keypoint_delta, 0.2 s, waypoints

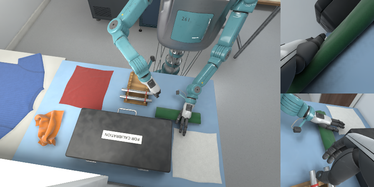R 98 715 403, 7 95 32, 61 21 -76, 31, tips 15 24 124, 21 70 125, 4 70 125. L 284 870 253, -12 90 -42, 24 44 86, 29, tips 55 -104 74, 27 -144 96, 4 -153 102. Base. Camera 1683, 3 89 46, 100 -3 0

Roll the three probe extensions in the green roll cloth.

R500500500503501496497499503t500501500i500500500m500500500 L499501492501502505499498497t501500501i500501500m500500500 B500500500
